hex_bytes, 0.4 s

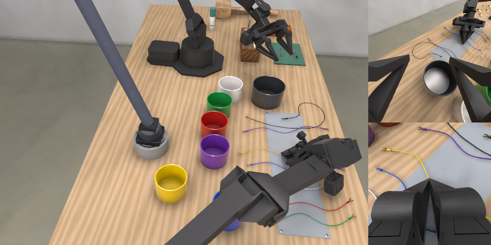R 283 693 581, -43 72 55, 79 -1 62, 0. L 308 548 870, 47 57 -67, -80 -6 -60, 66. Camera 706, 0 70 72, 100 0 0

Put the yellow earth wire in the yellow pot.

9517AB6D385B824831FFF800800800800800800000
